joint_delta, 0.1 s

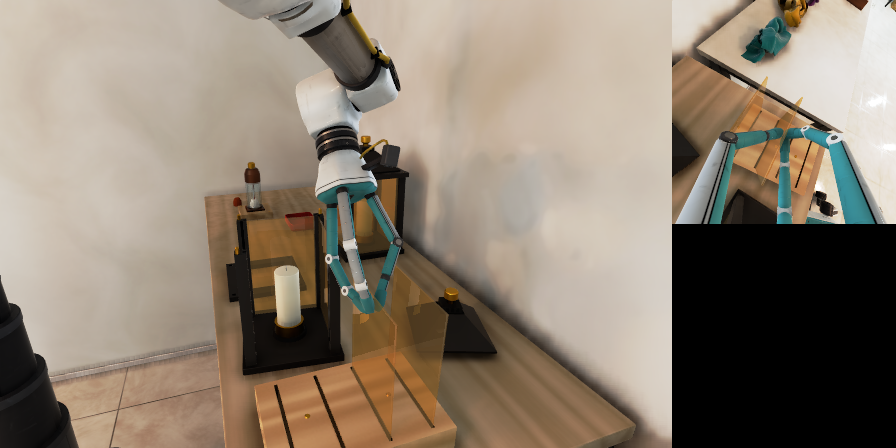R joints 110 43 -126 90 -99 95 51, 525 -387 976, -7 -57 -82, -99 13 0, 0, tips 0 -7 199, 5 4 199, -4 4 199. Torso joints 402. Camera 295 -761 1250, 41 84 -35, 90 -44 -1

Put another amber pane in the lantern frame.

R501500500501501502501524t500521490i476483486m524484486
